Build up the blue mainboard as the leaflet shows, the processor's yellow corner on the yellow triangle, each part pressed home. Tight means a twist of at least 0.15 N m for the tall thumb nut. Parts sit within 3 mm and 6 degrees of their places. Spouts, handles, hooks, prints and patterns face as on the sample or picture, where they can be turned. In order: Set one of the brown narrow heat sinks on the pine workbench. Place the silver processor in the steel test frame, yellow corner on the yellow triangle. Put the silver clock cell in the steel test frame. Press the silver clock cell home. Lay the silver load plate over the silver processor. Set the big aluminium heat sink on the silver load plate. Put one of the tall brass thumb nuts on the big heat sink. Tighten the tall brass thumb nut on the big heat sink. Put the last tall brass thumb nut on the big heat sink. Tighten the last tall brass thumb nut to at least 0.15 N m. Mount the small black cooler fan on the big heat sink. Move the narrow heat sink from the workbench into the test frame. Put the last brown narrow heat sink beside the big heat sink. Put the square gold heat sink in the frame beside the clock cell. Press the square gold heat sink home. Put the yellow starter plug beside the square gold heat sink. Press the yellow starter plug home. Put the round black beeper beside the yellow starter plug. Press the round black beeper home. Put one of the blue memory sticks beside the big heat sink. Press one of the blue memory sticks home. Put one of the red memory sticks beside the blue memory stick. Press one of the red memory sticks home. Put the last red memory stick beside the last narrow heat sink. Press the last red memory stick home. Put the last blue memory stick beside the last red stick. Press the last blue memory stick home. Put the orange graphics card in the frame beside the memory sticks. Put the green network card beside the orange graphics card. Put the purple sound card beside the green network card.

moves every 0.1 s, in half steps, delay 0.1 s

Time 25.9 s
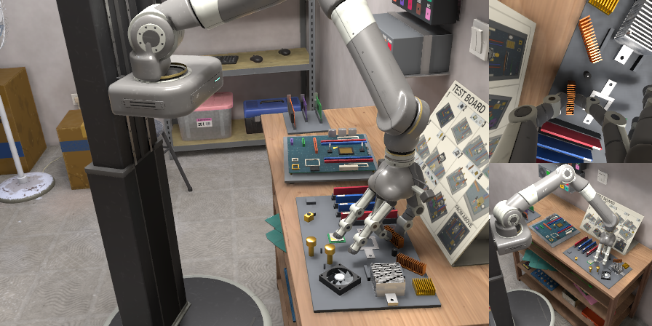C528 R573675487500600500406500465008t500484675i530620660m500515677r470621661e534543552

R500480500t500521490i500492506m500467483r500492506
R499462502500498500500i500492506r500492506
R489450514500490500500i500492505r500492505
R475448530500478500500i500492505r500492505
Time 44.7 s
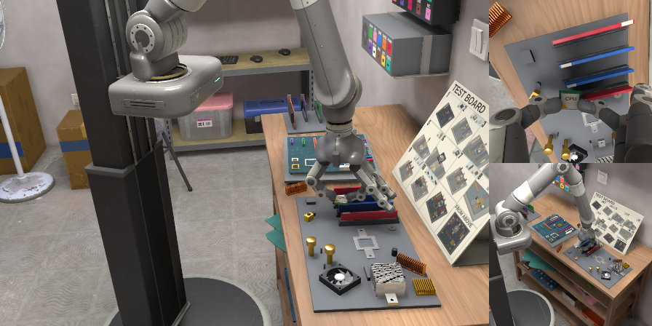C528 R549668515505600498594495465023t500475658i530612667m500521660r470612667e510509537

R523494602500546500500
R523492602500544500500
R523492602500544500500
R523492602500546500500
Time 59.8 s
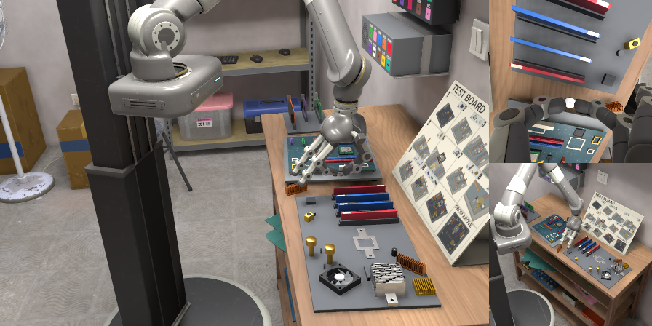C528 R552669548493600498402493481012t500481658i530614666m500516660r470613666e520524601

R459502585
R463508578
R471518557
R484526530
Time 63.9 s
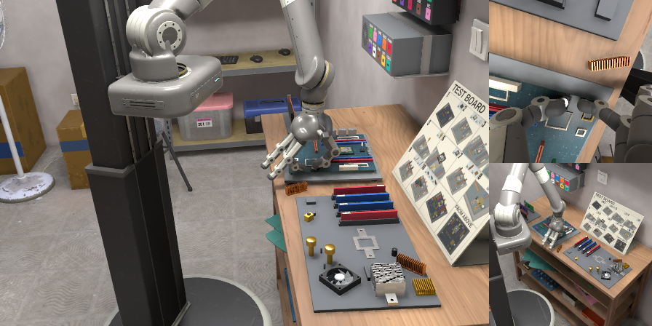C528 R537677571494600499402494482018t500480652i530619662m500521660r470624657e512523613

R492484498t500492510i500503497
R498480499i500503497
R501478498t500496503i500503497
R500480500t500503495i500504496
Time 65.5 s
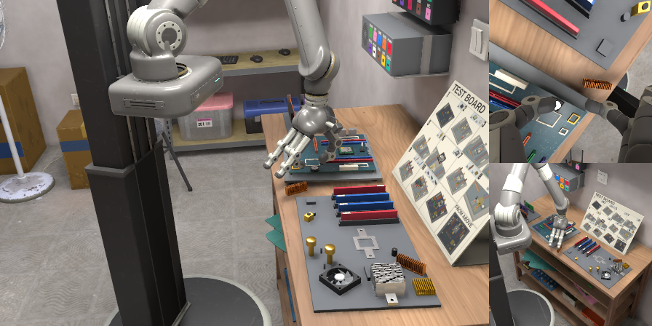C528 R538670560493600496414492449047t500464658i530623658m500534660r470624657e512516604

R519496430501430498500
R520496428501430498500
R520496428501428498500
R517498429502428501500i500503497
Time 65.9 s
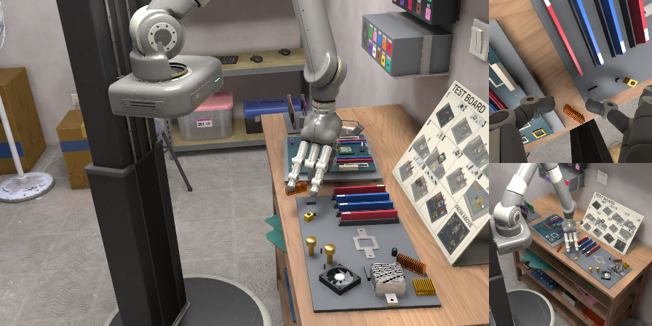C528 R542669544497600494454493411048t500463658i530623659m500535660r470624657e516513585

R519498430502428501500
R519498430501428498500
R520496428501430498500
R518496427503430499500
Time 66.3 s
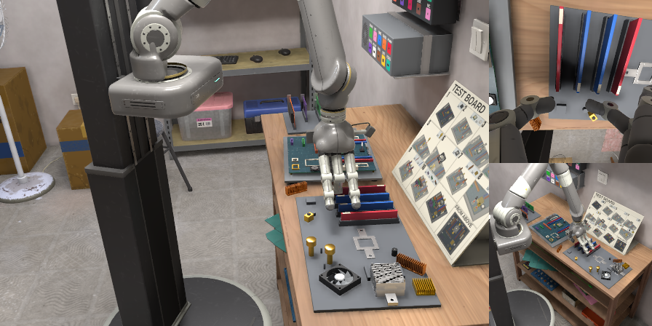C528 R547669529500600494510494401048t500463658i530623659m500535660r470624657e518511565

R519498430502430501500
R517498429500430500500
R519498430502428501500
R520496428502428501500
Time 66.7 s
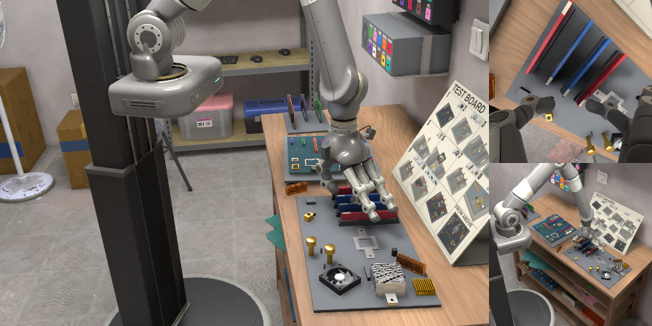C528 R551668512503600496561495421048t500463658i530622659m500535660r470624657e516512547

R520498428502430501500
R519500430500430500500
R518504431500432500500e489524437
R517508436500438500500e492528444
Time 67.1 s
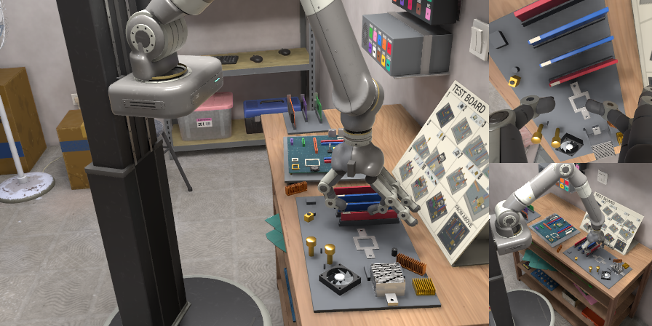C528 R555668497503600499594497465048t500463658i530622659m500535660r470624657e512515531

R511520458500458500500e497528458
R505524480500480500500e504524474
R503516495500492500500e504514489
Re501504498
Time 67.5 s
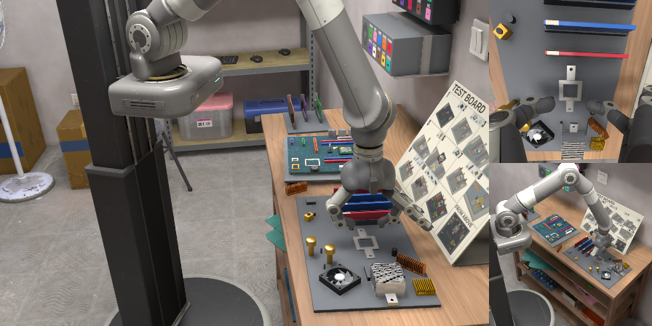C528 R558671487502600500600498498048t500463658i530622659m500535660r470624657e512521521

R500500500
hold
R500502500
R500514500
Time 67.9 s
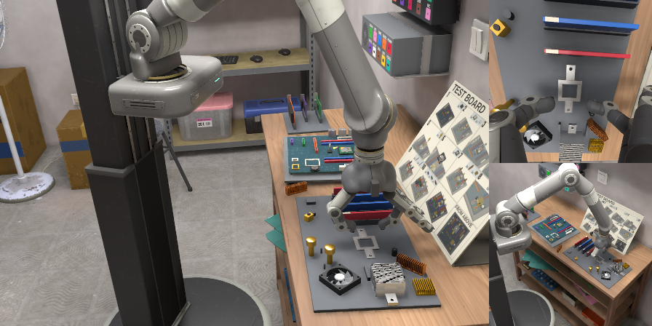C528 R558672486502600500600498499048t500463658i530622659m500535660r470624657e512522521

R499526502499502497500
R500536500
R500538500
R500530500
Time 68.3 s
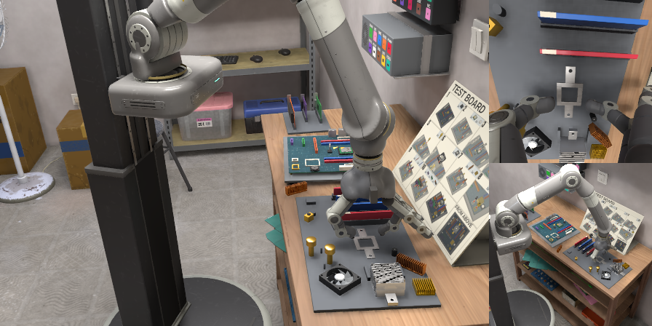C528 R558677487503600500600497498048t500463658i530622659m500535660r470624657e513525519

R500518500
R500508500
hold
hold
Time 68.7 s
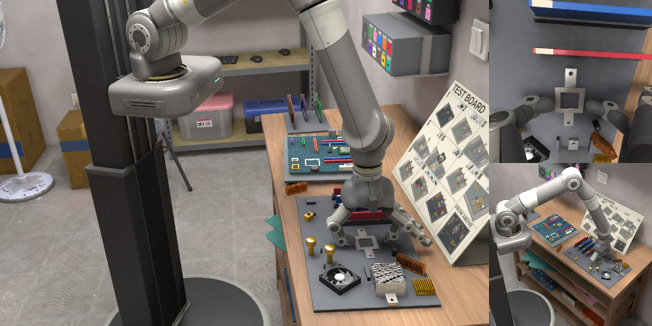C528 R558682486503600500600497498048t500463658i530622659m500535660r470624657e515529518

Rt500508500i500502498m500492500
Rt500501500m500498499
Rt500501499i500499500m500498499r500497503
Rt500503499i500499501m500497499r500495504
Ri500499501r500495504
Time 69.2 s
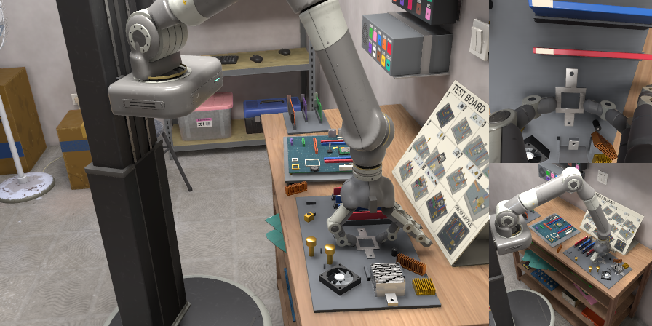C528 R558682486503600500600497498043t500466658i530621661m500531660r470624658e515529518

Ri500500499r500496503
Ri500499500r500495504
Rr500495504
R500500500i500495503r500495503
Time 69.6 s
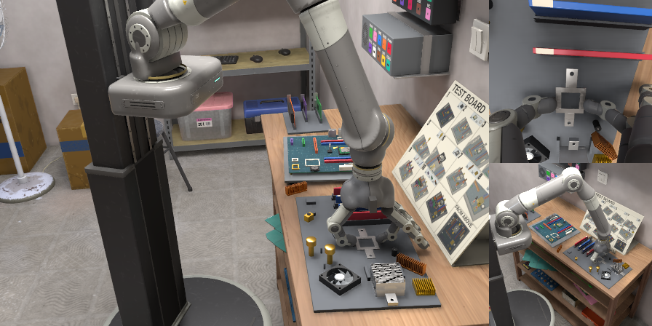C528 R558682486503600500600497498042t500466658i530618663m500531660r470618663e515529518

Rr500497502
R500496500
R500492500
R500490500
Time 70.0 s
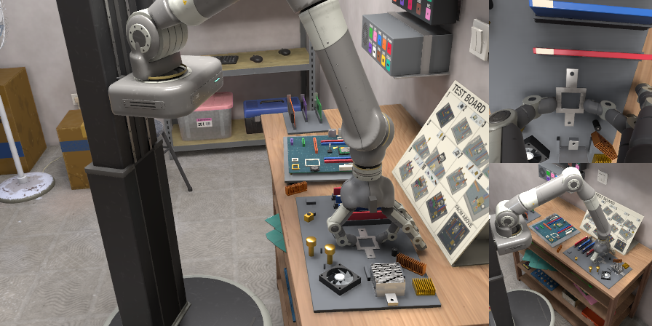C528 R558681486503600500600497498041t500467658i530613665m500531660r470613666e515528518

R500486500
R501482498
R501480498
R500482500
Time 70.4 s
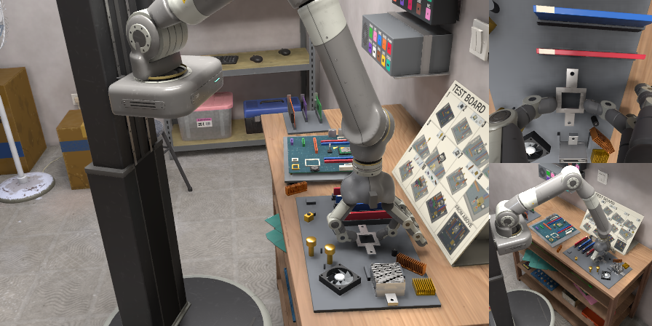C528 R558678486504600500600496498041t500467658i530613665m500531660r470613666e514526519

R500484500
R500490500
R500496500
hold
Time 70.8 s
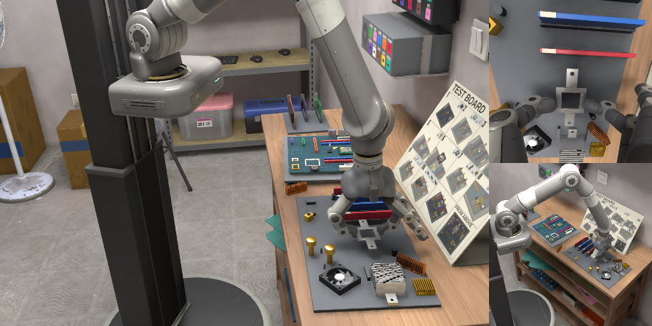C528 R558675486503600500600497498041t500467658i530613665m500531660r470613666e512524520

hold
R498484511500504500500
R500470523500510500500
R503470549500520500500
R506476571500530500500
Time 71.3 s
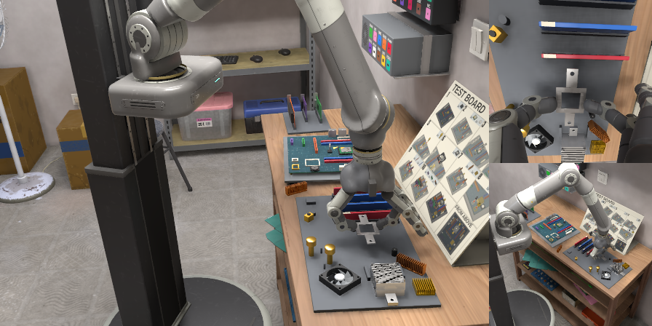C528 R558671490504600500600496492041t500467658i530613665m500531660r470613666e512519525

R509484587498536499500
R508488596499540497500
R506492599501542498500
R506492599500540500500
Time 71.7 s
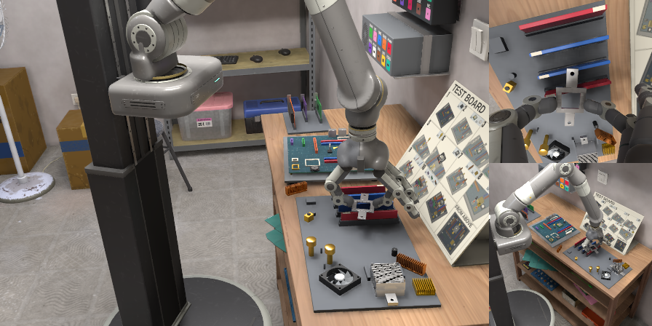C528 R560668507505600498595495468041t500467658i530613665m500531660r470613666e514514537

R508494600500540500500
R509492601500542500500
R508492600498542499500
R508494600498540499500e502498606
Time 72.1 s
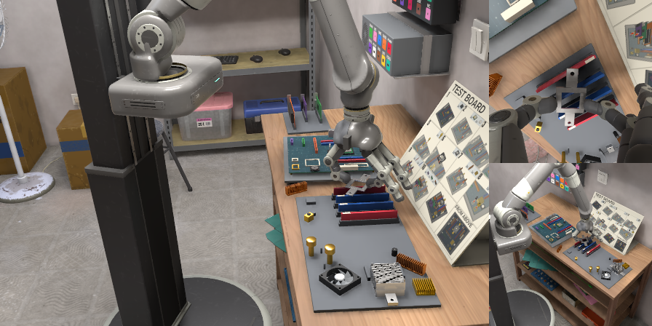C528 R562666529505600497579494439041t500467658i530613665m500531660r470613666e517511557

R508494600500540500500
R508494600500542500500
R509492598498542499500
R508492600498542499500
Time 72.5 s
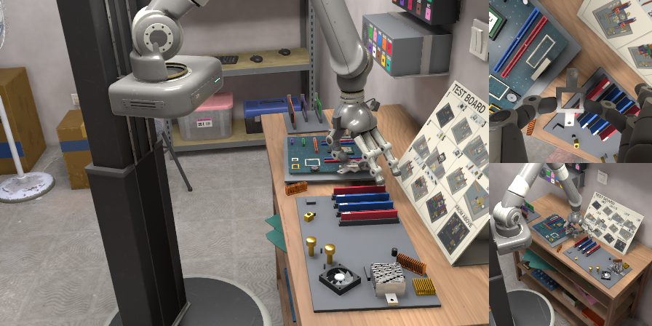C528 R563665552504600495555493417041t500467658i530613665m500531660r470613666e516511580

R508494600497542501500
R509494598497540501500
R509494598498540499500
R508496596500540500500
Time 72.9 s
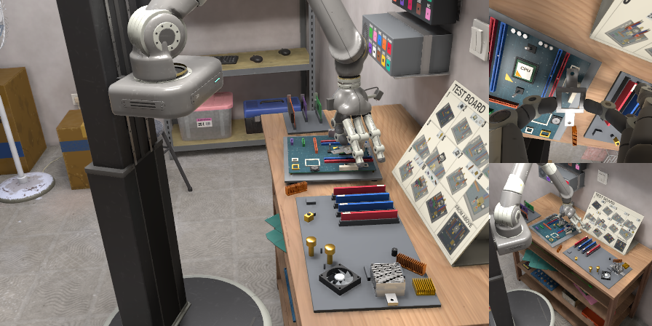C528 R565663574502600492526492404041t500467658i530613665m500531660r470613666e511514602

R506500587500536500500
R506508576498532499500
R504520547500520500500
R502526520500508500500
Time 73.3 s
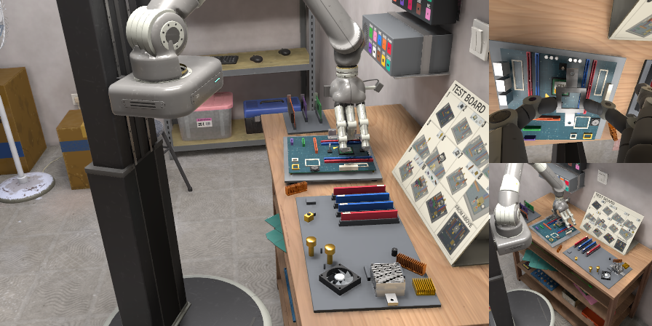C528 R567663594500600490497490401041t500467658i530613665m500531660r470613666e505520619

R501518503
hold
hold
hold
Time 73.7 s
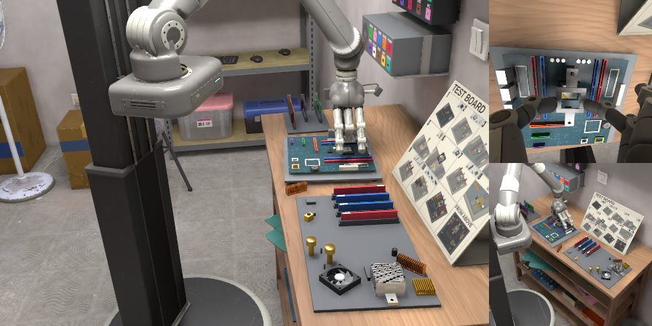C528 R567667596499600490493490401041t500467658i530613665m500531660r470613666e506523621

R501510498
R499522497
R498526499501502498500
R501524498
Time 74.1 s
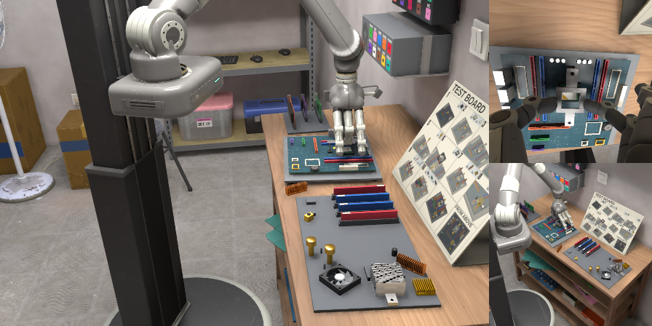C528 R567669596499600490493490401041t500467658i530613665m500531660r470613666e507525621

R499522497500500500500
R500516500
R500508500
hold
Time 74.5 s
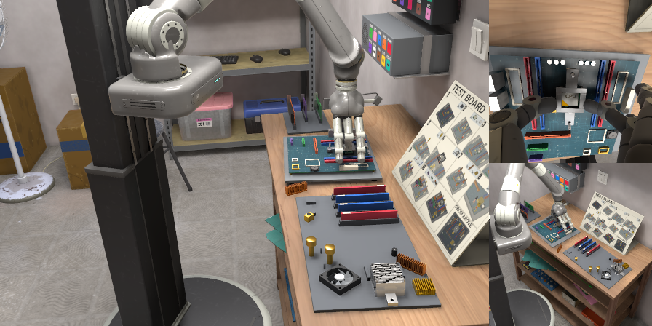C528 R567674596500600491493491401041t500467658i530613665m500531660r470613666e509528621

hold
Rt500501500
Rm500499500
Rt500499500m500501500
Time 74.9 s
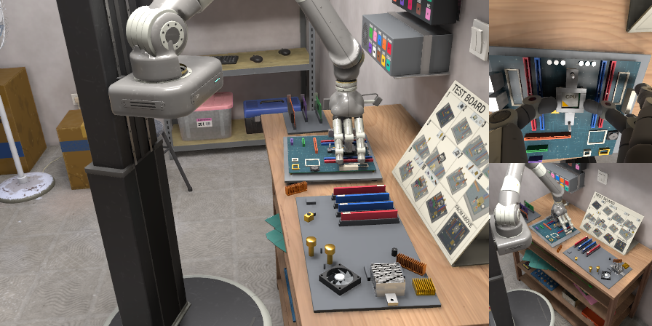C528 R567675596500600491493491401041t500466658i530613665m500531660r470613666e509528621

Rt500498500m500503500
Rt500496500m500504501
Ri500505497m500503500r500505496
Rt500498500i500507495r500508494
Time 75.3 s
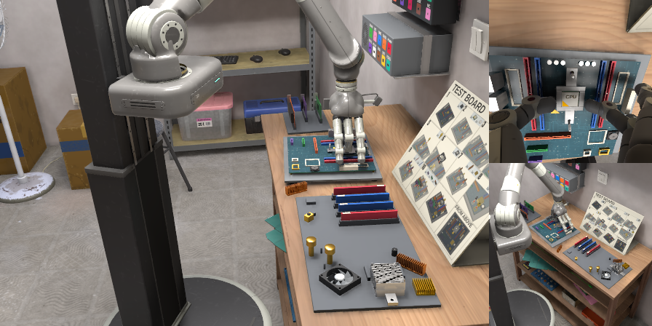C528 R567674596500600491493491401046t500464658i530613665m500534661r470613666e509528621

Ri500508494r500509493
Ri500507495r500507494
R500498500i500505496
R500494500r500503498
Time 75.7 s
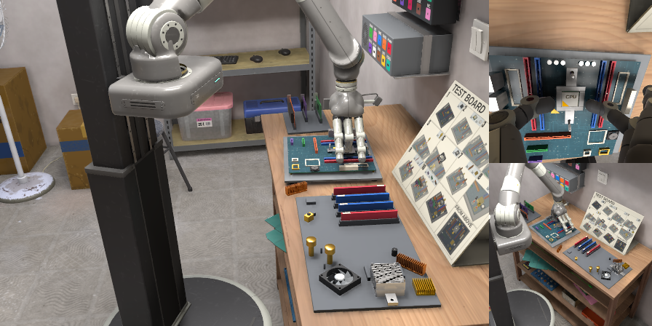C528 R567674596500600491493491401048t500463658i530623658m500535661r470622659e509528621

R500490500i500501499
R500484500
R498472499
R498458499
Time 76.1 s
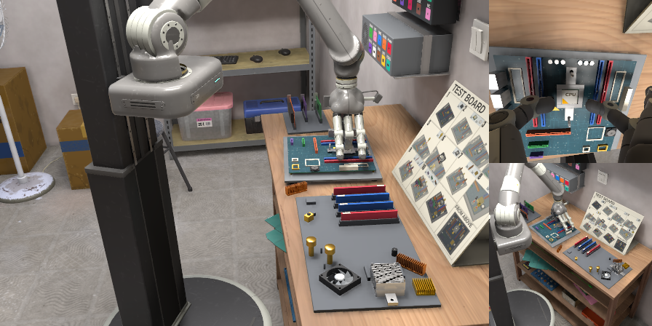C528 R567672596500600491493491401048t500463658i530624657m500535661r470625657e508526621

R500456500
R500462500
R500478500
hold
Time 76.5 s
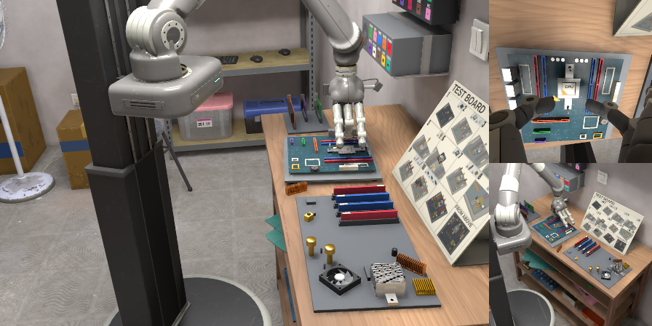C528 R567663596500600491493491401048t500463658i530624657m500535661r470625657e504520620

hold
hold
Rt500498502m500502502
Rt500488512m500514512
Rt500469519m500534518
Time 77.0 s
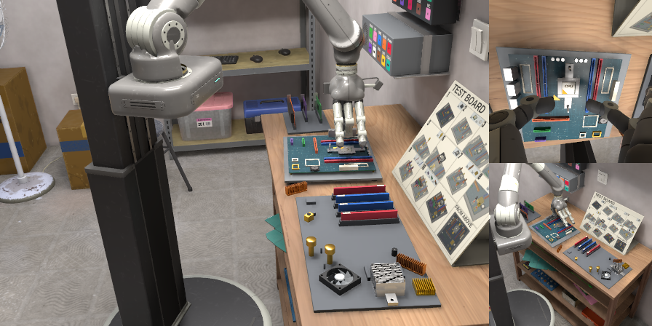C528 R567662596500600491493491401051t500462659i530624657m500536662r470625657e504520620

Rt500452516m500542515
Rt500459508m500535507
Rt500473500m500524500
Rt500487497
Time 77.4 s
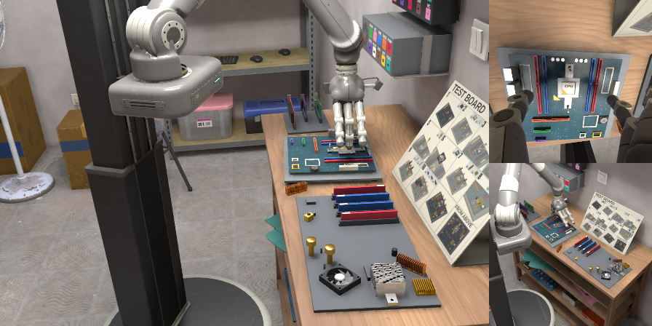C528 R567663596500600491493491401150t500412678i530624657m500585679r470625657e504520620

Rt500495498
hold
R500500488500504500500t500507500m500492500
R498500468500510500500t500511500m500488500
